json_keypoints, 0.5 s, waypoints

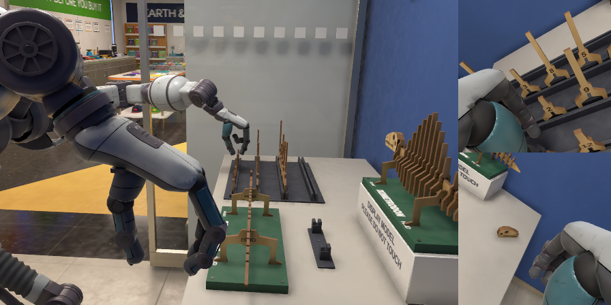R 651 -519 249, 0 -1 -100, 100 0 0, 50, tips 22 23 153, 30 93 155, 6 94 154. L 691 480 96, 6 1 -100, -98 -21 -6, 4, tips 21 -41 153, 24 -75 155, 9 -54 92. Base. Camera 754 -917 489, -6 96 -28, 100 7 1
{"right": {"points": [651.3, -517.6, 368.9, 616.3, -518.7, 248.9, 686.5, -518.5, 249.0], "thumb": [21.5, 22.9, 152.9], "index": [29.7, 93.4, 154.7], "middle": [6.0, 93.6, 154.0]}, "left": {"points": [684.3, 478.5, 215.8, 679.6, 477.6, 95.4, 702.6, 482.6, 96.7], "thumb": [21.2, -40.8, 152.9], "index": [24.0, -75.4, 154.8], "middle": [8.7, -54.1, 92.5]}, "base": [0.0, 0.0, 0.000]}

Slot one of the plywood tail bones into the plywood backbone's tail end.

{"right": {"points": [651.6, -517.7, 368.7, 616.6, -518.9, 248.7, 686.8, -518.7, 248.7], "thumb": [21.7, 22.7, 152.9], "index": [29.6, 93.5, 154.7], "middle": [6.0, 93.7, 154.0]}, "left": {"points": [683.1, 482.4, 171.8, 678.9, 481.4, 51.3, 701.8, 486.3, 52.8], "thumb": [21.9, -40.5, 153.3], "index": [23.9, -75.0, 154.9], "middle": [8.7, -54.1, 92.6]}, "base": [0.2, -0.1, 0.000]}
